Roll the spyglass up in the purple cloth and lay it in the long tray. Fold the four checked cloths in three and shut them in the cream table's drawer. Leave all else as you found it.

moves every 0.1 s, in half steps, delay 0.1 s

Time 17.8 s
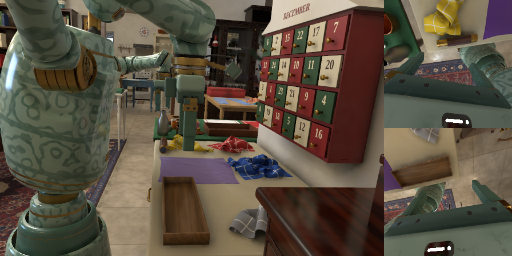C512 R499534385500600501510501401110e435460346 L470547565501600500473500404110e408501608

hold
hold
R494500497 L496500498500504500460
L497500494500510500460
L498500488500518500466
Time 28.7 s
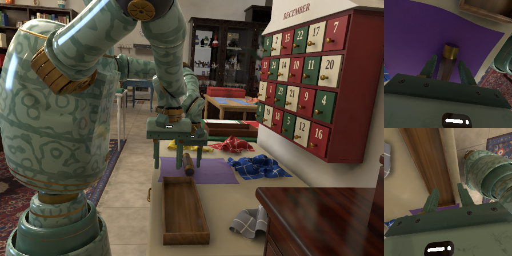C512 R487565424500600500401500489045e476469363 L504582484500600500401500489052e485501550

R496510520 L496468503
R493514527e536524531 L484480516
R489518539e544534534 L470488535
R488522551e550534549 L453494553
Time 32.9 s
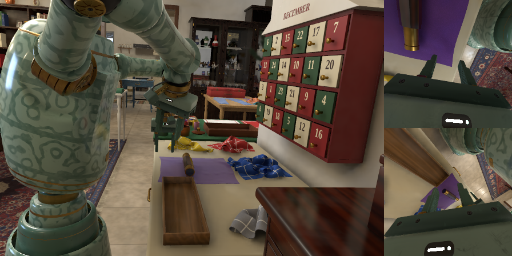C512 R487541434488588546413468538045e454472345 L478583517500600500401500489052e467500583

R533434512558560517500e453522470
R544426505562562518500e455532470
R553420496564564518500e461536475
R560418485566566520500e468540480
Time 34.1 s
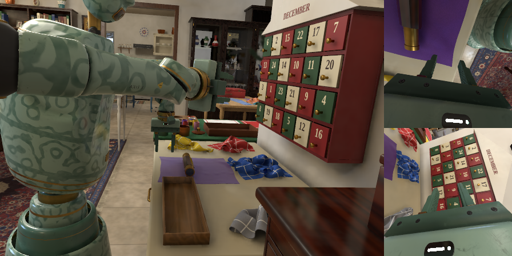C512 R528511429565507576517402495045e440505333 L478583517500600500401500489052e467500583

R506584547532518568500e578586534
R489582573518508569500e593560544
R473578587508500567500e601542551
R454574591498494566500e602524557
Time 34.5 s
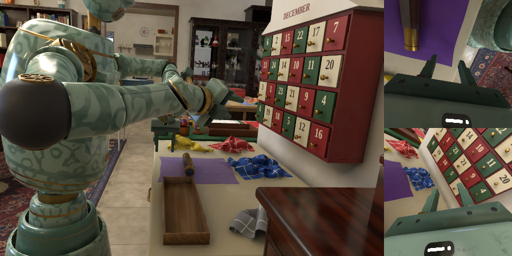C512 R530527440566524571558424472045e454517340 L478583517500600500401500490052e467500583

R439570587490490563500e600508559
R426564579481486558500e597490562
R417558564471486553500e591476564
R414554546464486548500e583464565
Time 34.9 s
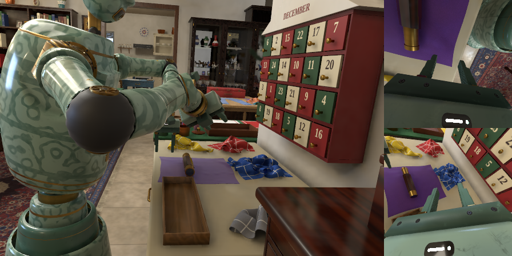C512 R518541457543555572587455482045e471515350 L478583517500600500401500489052e467500583

R414550524459486541500e573458563
R421546504455488535500e563452560
R429540489454490529500e553448559
R436532476453490522500e543448556
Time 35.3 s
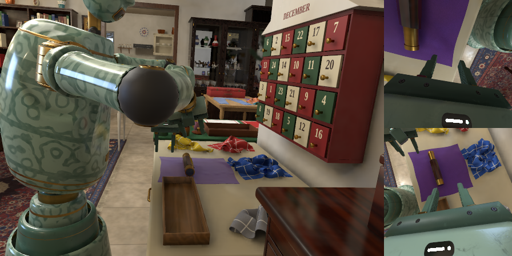C512 R501551461518582554598479500045e483504360 L478583517500600500401500489052e467500583

R446526467454492516500e536450553
R457520460456494513500e528456548
R467514460460496511500e521458541
R473508460465498508500
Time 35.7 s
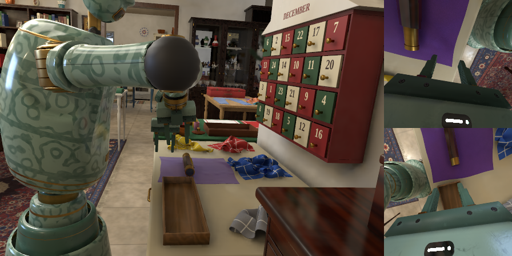C512 R491556454505596526599492510045e489492369 L478583517500600500401500489052e467500583

R478502463469500506500
R482500468473500505500
R487500476479500503500
R490500483486500500500
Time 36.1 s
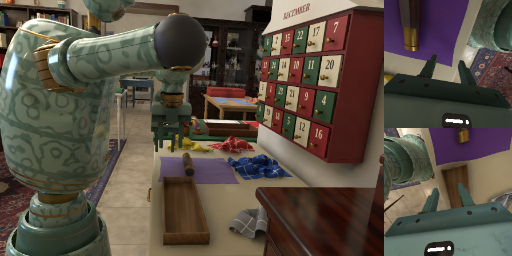C512 R487557446500600505599499511045e490485374 L478583517500600500401500489052e467500583

R495500491
R496500498498500500500
hold
hold
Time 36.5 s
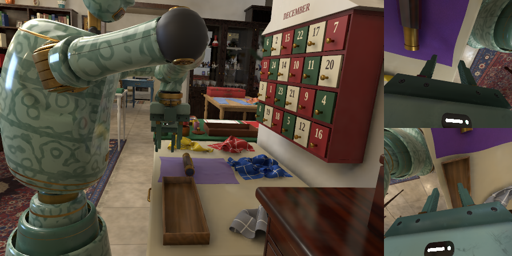C512 R487557445500600500599500511045e490484374 L478583517500600500401500489052e467500583

hold
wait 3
R495508511500500500495 L496500500500500500488
R491520523 L496502500500500498500
R487536539500500498500
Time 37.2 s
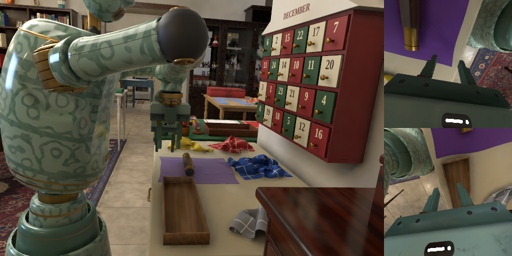C512 R486558446500600500599500511040e492485377 L478582517500600500401500489040e467500583

R483548552500500496500 L496504500500498496500
R481556556501498494500 L496504498501498494500
R483558556503498494500 L496506500
R486558549503500494500 L496506500502500496500
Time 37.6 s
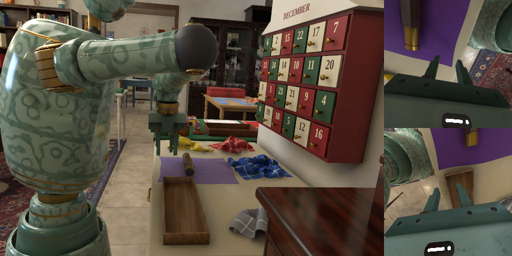C512 R484568456503600499599497512040e498492392 L478583517503600500401503488040e467501583

R487558543 L498508500502500496500
R487560537 L496512498
R490560535 L496518500500500498500
R491556527 L496520500
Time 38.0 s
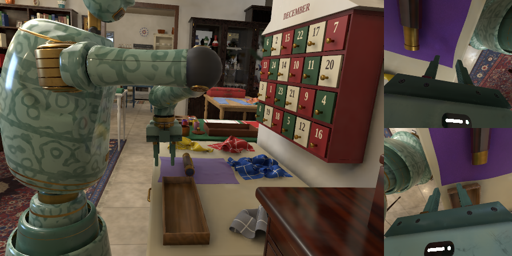C512 R482580465504600500599496511040e501501403 L478585517505600501401505488040e467502582

R492546519 L496520500
R493532511 L496518498
R496522503 L496516498
R496516501 L496514500
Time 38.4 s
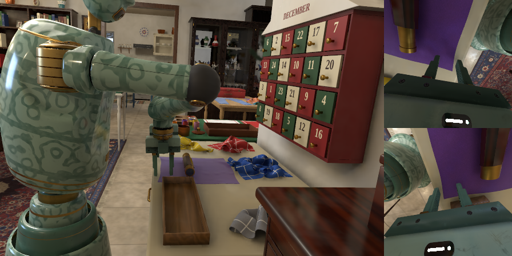C512 R481589469504600500599496511040e501507406 L478589517505600501401505488040e468505582

R498512500 L496510500
L496508500
L496506498
hold
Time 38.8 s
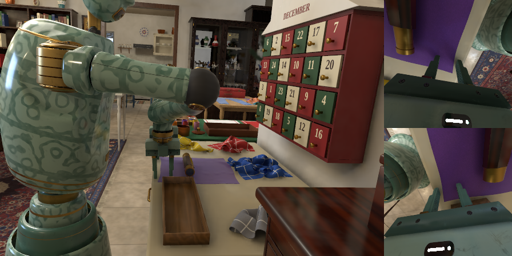C512 R481590469504600500599496511041e501508406 L478591517505600501401505488040e468506582

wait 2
L498504500
hold
L498506500
L498508500
hold
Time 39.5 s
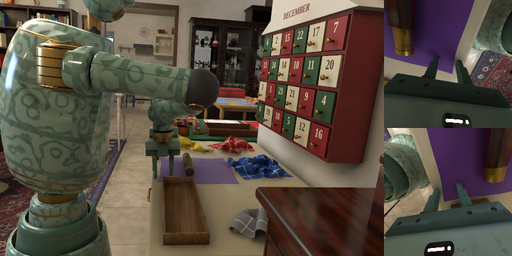C512 R481590469504600501599496511040e501508406 L478591517505600501401505488040e468507582

hold
R498504500500500498497 L500508500500500498497
R500504500
R504504500500500498497 L504508500500500498500
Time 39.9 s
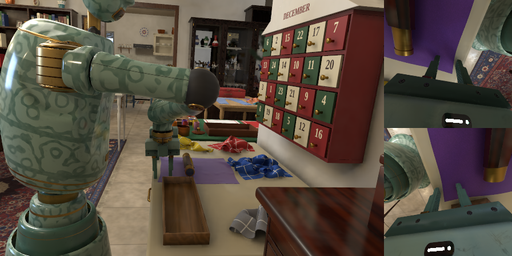C512 R481590469504600501599496511038e501508406 L478591517504600501401505489037e468507582

R508504501 L508508501500500498497
R510504501500500498497 L512506501
R510504501 L516506502
R512504501500500498497 L514506502
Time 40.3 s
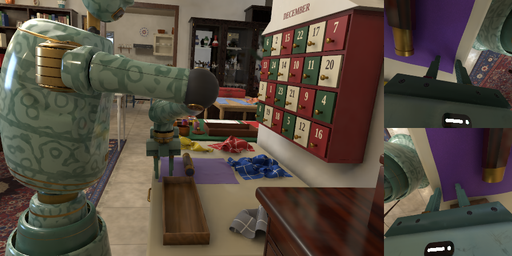C512 R482590469504600501599496511035e501508405 L479591517504600501401504489036e468506582

R512504501 L512506501500500496497
R510504501500500498497 L512506501
R510504501 L514506502
R508504501500500498497 L512506501500500496497
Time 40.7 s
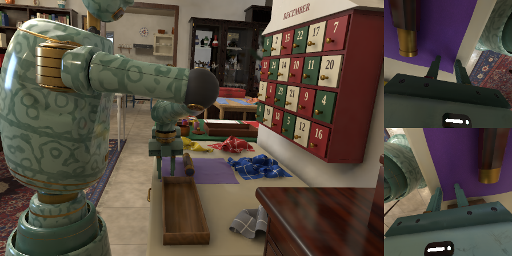C512 R484590469504600501599496512031e501508405 L481591517504600501401504488035e468506582

R506504503
R504504502500500498497 L504504499500500496497
hold
R500504500500500498497 L502506500500500498497
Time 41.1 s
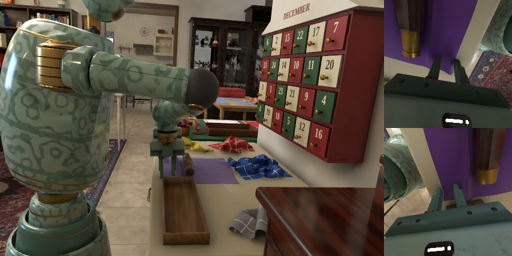C512 R485590469504600500599496512027e501508405 L482591517505600501401505489031e468506582

hold
R500504500500500498497 L500506500500500498497
hold
R500504500500500498497 L502504500500500498497
